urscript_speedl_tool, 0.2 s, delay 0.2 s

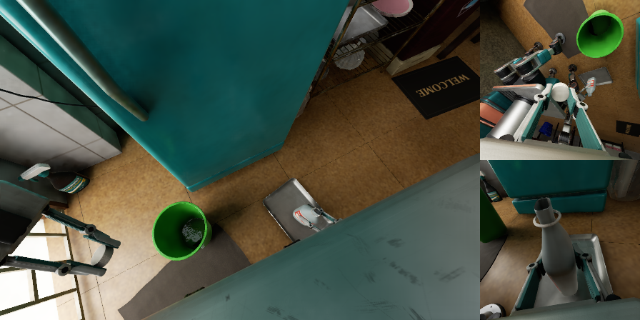R 293 893 96, -65 49 58, 66 0 75, 50. L -251 395 -30, 51 80 -31, 22 23 95, 33. Camera 1031, 0 93 36, 100 0 0

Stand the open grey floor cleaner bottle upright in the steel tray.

speedl(in_tool([-0.030, -0.001, 0.018, -0.01, -0.01, -0.01]), a=5) # right
rq_move(182) # right
speedl(in_tool([0.000, 0.000, 0.000, 0.00, 0.00, 0.00]), a=5) # left
rq_move(212) # left
